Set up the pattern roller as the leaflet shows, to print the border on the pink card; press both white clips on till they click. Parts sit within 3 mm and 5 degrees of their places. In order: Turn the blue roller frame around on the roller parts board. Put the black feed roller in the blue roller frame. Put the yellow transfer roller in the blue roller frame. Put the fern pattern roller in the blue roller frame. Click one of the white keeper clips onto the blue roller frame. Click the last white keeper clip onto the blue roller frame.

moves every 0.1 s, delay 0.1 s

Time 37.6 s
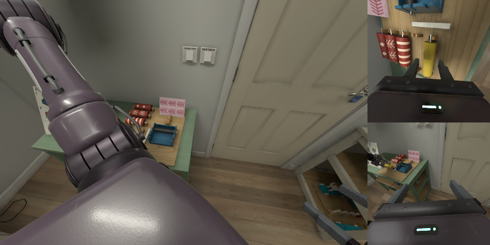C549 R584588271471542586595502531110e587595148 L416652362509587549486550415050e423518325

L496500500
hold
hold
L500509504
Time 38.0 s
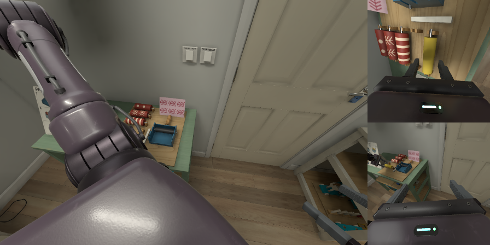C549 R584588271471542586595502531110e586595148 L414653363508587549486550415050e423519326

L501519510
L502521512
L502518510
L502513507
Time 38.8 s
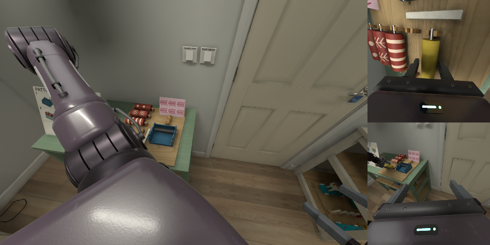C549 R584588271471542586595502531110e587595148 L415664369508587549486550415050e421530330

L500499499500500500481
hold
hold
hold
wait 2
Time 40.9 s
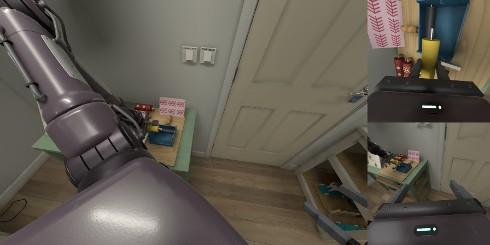C549 R584588271471542586595502531110e586595148 L452647371509586550485551415037e425514324

L540506502
L529506501
L514503500
L504500499
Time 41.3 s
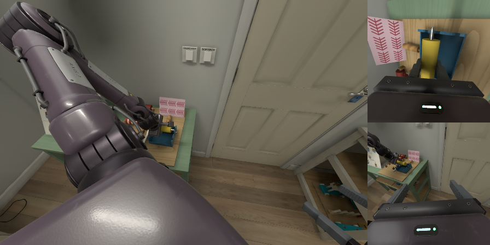C549 R584588271471542586595502531110e586595148 L468650372509586551485551415037e423523329

hold
hold
L500508499
L500516499
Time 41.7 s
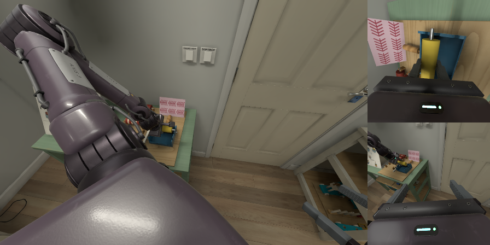C549 R583588271471542586595502531110e586595148 L468651372509586551485552416037e423524329

L500516499
L500512499
L500512498
L499514499
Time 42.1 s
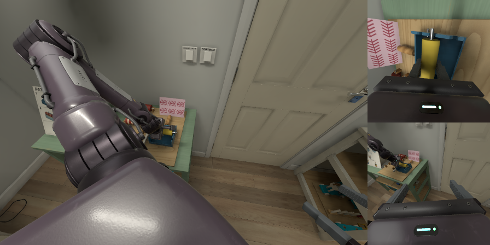C549 R584588271471542586595502531110e586595148 L469658372509586551485551415037e423530332

L499512499
L500509499
L500505499
L500501499500500500510
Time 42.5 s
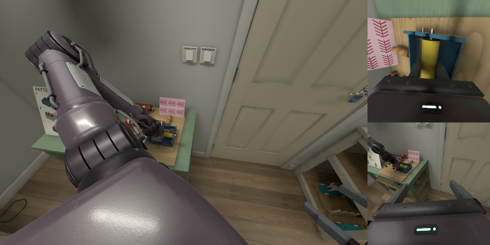C549 R584588271471542586595502531110e586595148 L468663372509586551485551415037e423535334

L500499498500500500506
hold
hold
hold
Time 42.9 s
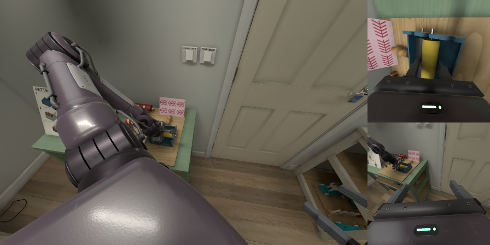C549 R584588271471542586595502531110e586595148 L468663372509586551485551415047e423536334

hold
hold
hold
L497489495
L492479492500500500517
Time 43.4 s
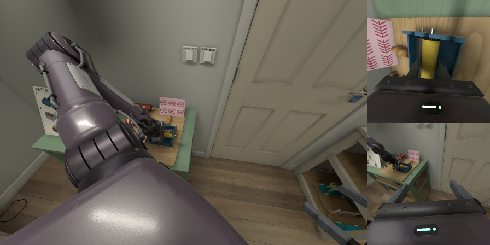C549 R584588271471542586595502531110e586595148 L468663372509586550485551415043e423536334

L483474495498500501500
L474473501495500501500e502464483
L466476510493500501500e502466481
L461480517492500501500e503473484
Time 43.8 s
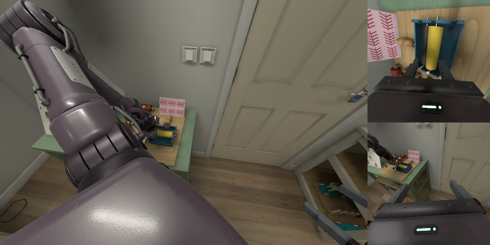C549 R583588271471542586595502531110e586595148 L460652371508588546485547413059e424522329

L459488524491499501500
L460495529491499502500
L462500532492500502500
L465500535492500501500
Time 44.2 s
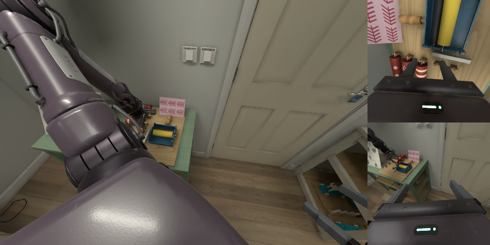C549 R584588271471542586595502531110e586595148 L442647383506594534484535408060e425515325

L468500537492500501500
L472502538492500502500
L475505540492500502500
L478506541493500502500
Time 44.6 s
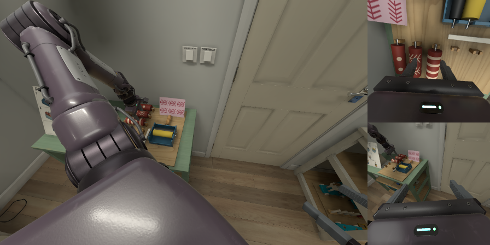C549 R584588271471542586595502531110e587595148 L429649399504598522484522404060e426522331

L483506533495500501500
L488505523496499501500
L494502511
L498499502
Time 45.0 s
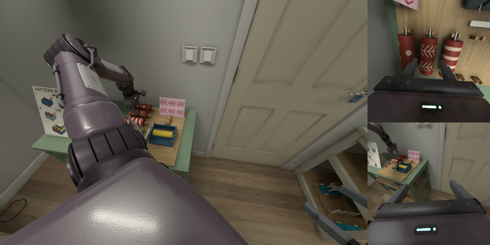C549 R584588270471542586595502531110e586595148 L422652412502599513484514402060e428538338

hold
hold
hold
hold
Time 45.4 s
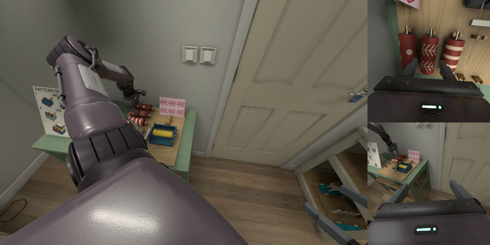C549 R584588270471542586595502531110e586595148 L422652413502599514484514402060e428539339

L500509499504500499494
L500519500507501499500
L501523502505501499500
L501522503
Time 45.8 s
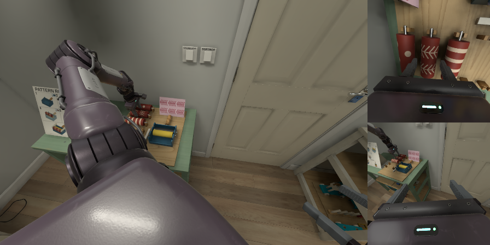C549 R584588270471542586595502531110e586595148 L422657414503598520483520403060e427541338

L501517502
L500511501
L500504499
L500500498
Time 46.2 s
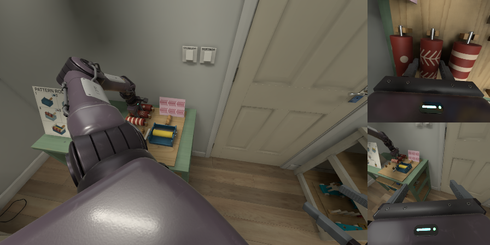C549 R584588270471542586595502531110e586595148 L423665415504598520483520404054e425551338

hold
L500499498501500500487
hold
hold
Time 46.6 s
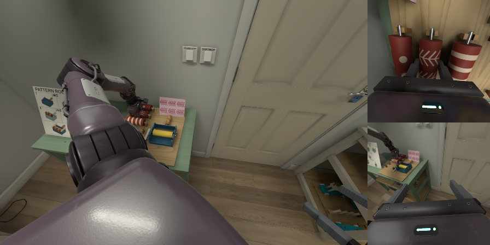C549 R584588271471542586595502531110e586595148 L423665415503598521483521404047e425552338

L500498499500500500500
hold
L500498499500500500490
hold
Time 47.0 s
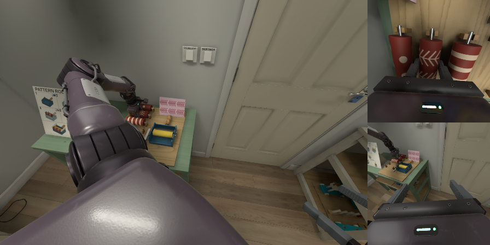C549 R584588271471542586595502531110e586595148 L423665415503598520483521404047e425552338

hold
L500487499
L500476498
L502470496501500500500
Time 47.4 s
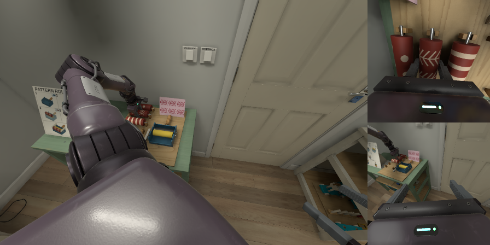C549 R584588270471542586595502531110e587595148 L423662415503598520483521404047e426550338

L506471490502500500500
L514472481504500499500
L521475471506500499500e496459483
L526482465508500499500e496463481
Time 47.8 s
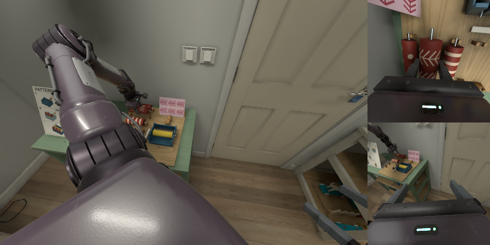C549 R584588270471542586595502531110e586595148 L427650409504597525483525405047e427533336

L529490462508500498500e498472484
L530496461507500498500
L531498461507500498500
L531499461508500498500
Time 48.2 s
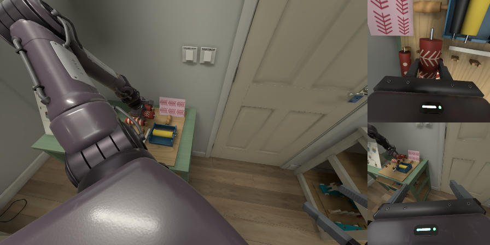C549 R584588271471542586595502531110e586595148 L440646394506593536484537408047e426519329

L530498461508500498500
L530499461508501499500
L530500461508501499500
L531503462508500498500
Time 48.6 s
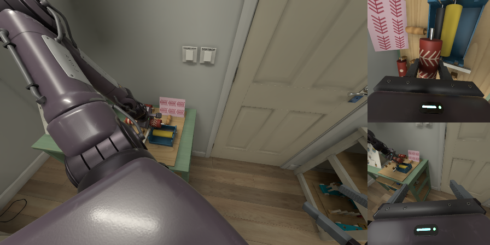C549 R584588271471542586595502531110e586595148 L454646377508588548485548414047e426514325

L529505464507500498500
L522506471505500499500
L515505479504500499500
L508503488
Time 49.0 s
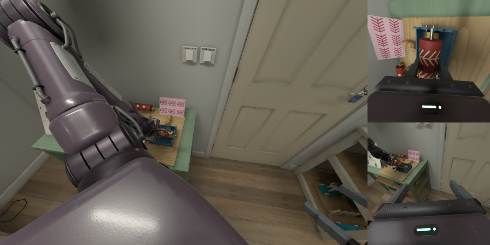C549 R584588271471542586595502531110e586595148 L465648364510583556486556419047e425519328

hold
hold
hold
hold
L499510498
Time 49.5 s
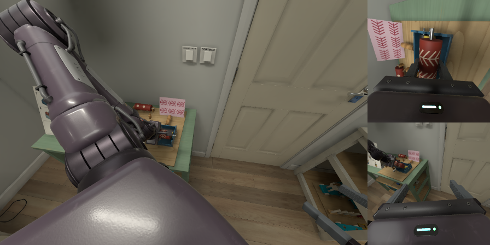C549 R584588271471542586595502531110e586595148 L466649362510582556486557419047e425521329

L499519498
L499520498
L499515498
L500512498
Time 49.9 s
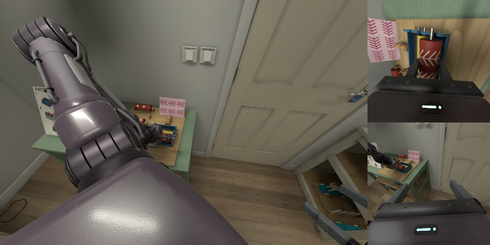C549 R584588271471542586595502531110e586595148 L466657361510582556486557419047e424528332

L500511498500501500510
L500507497500500499506
L500502498
hold
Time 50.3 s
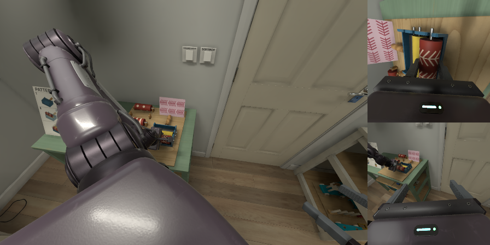C549 R584588271471542586595502531110e586595148 L466661361510582557486558420052e423534334

hold
hold
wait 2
L498490493
L497481486
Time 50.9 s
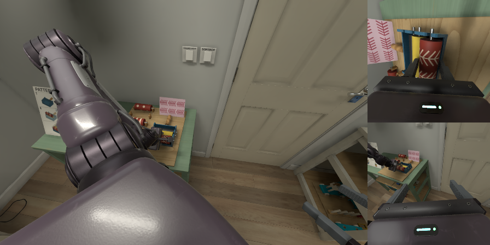C549 R584588271471542586595502531110e586595148 L466661361510582557486558420053e423534334

L495478485500499500500
L495480487499497499475
L494485493498492496500
L492491499497487494500e497488490
